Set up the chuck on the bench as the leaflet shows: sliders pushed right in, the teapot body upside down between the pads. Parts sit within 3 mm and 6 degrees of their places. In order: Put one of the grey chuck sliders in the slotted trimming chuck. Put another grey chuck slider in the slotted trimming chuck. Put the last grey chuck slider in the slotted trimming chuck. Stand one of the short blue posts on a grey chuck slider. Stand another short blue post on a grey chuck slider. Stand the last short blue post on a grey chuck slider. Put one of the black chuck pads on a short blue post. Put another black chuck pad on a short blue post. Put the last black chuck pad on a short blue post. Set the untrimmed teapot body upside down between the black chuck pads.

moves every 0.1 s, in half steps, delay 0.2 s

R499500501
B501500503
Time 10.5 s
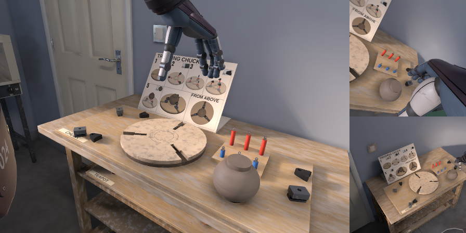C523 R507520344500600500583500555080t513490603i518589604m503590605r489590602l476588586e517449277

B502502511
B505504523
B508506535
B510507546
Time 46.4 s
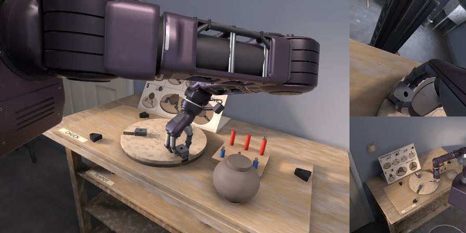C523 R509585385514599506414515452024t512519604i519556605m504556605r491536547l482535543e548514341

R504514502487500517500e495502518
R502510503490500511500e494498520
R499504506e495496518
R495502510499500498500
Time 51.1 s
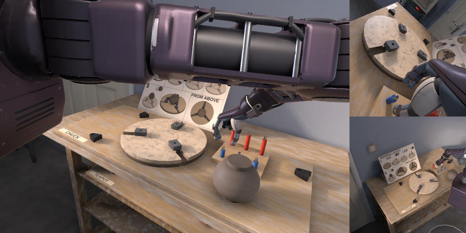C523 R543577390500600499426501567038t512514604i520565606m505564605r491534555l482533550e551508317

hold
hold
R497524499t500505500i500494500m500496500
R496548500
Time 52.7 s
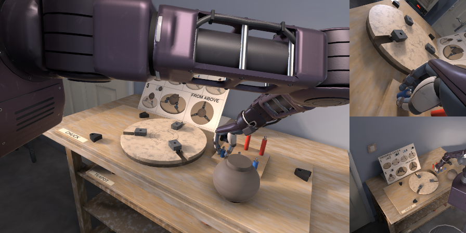C523 R542589391500600500426500567010t513527605i521547605m505551605r491534555l482533550e551511321

Rt500505498i499497499m500499499r500500499l501500499
Rr500500498l501500498
Rm500498499
R498492501t501504499r500500498l500500498
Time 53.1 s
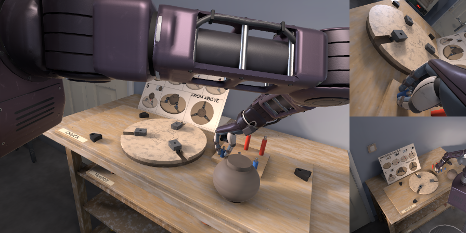C523 R542589391500600500426500567007t512528604i520546606m505550605r491534555l482533550e551511321

R498480501
R496466500
R493456500500498500500r500501498l500501499
R469456503500492500500
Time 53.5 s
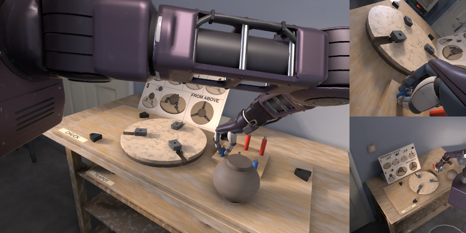C523 R542587391500600500426500567007t513528604i520546606m505550605r491534553l482533548e551511320

R431460510500482500500
R398468515501474497500
R385470516501470497500e501490532
R382476515501470497500e501490542
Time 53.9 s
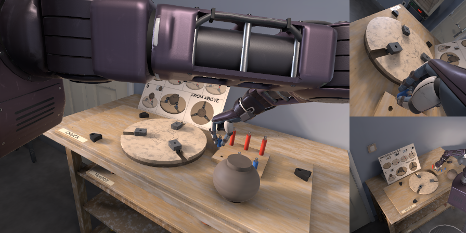C523 R534578392500600500421500561007t513528604i520546606m505550605r491535551l482534547e551509320

R385482516502470499500e497490556
R406496512502474499500e494498551
R436512507500482500500
R464518504
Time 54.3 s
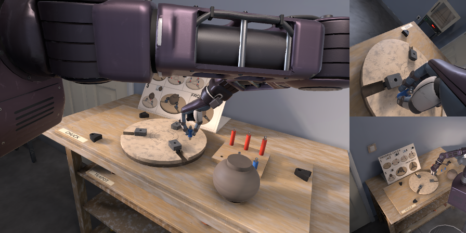C523 R511574395503600501410502543007t513528604i520546606m505550605r491535551l482534547e551507329

hold
hold
hold
R500504500501498502500
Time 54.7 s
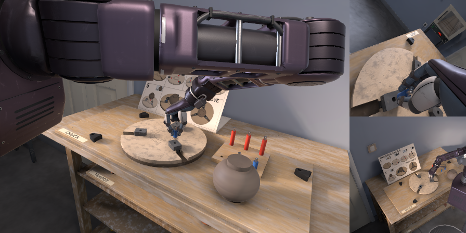C523 R504576396502600501408502538007t513528604i520546606m505550605r491535551l482534547e550508333

R500510500500498504500
R500510500
R497508499
R497508499
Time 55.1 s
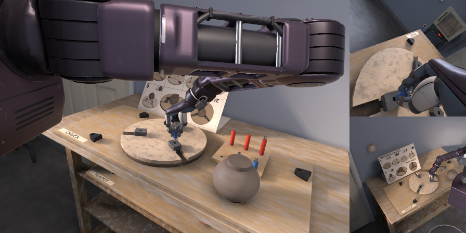C523 R505577396501600502407500537007t513528604i520546606m505550605r491535551l482534547e550508333

R497508499
R499510498
R499510498
R500512500
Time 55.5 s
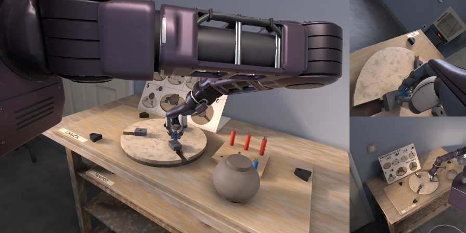C523 R505579396500600502407500537007t513528604i520546606m505550605r491535551l482534547e550509333

R498512501
hold
hold
hold
